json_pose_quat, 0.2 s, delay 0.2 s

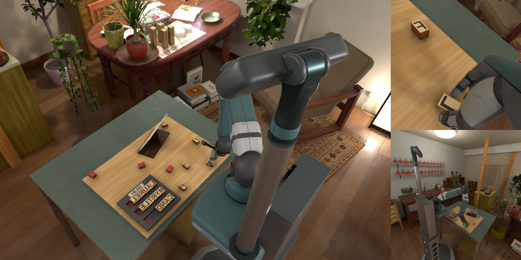R 366 -228 39, 18 35 -92, 28 -92 -29, 15, tips 15 25 124, 15 67 125, 6 43 74. Base. Camera -179 559 1247, 45 -53 -72, -75 -66 3
{"arm": {"position": [0.366, -0.228, 0.039], "rotation": [0.164, -0.972, -0.124, -0.111], "gripper": 0.015, "thumb": [0.015, 0.025, 0.124], "index": [0.015, 0.067, 0.125], "middle": [0.006, 0.043, 0.074]}, "base": [0.000, 0.000, 0.000]}

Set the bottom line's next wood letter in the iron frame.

{"arm": {"position": [0.367, -0.228, 0.031], "rotation": [0.164, -0.972, -0.126, -0.111], "gripper": 0.007, "thumb": [0.015, 0.030, 0.124], "index": [0.015, 0.062, 0.125]}}
